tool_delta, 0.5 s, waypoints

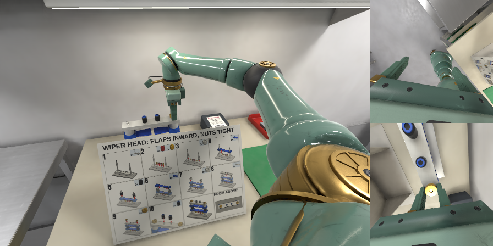R -46 361 563, -1 100 0, -18 0 98, 28. L -484 167 -67, 0 100 0, 66 0 75, 110. Base. Head -49 35. Camera 569, 0 58 81, 100 0 0

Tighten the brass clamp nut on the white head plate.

R500501501501500630472 L500501500 B500500500 E501500
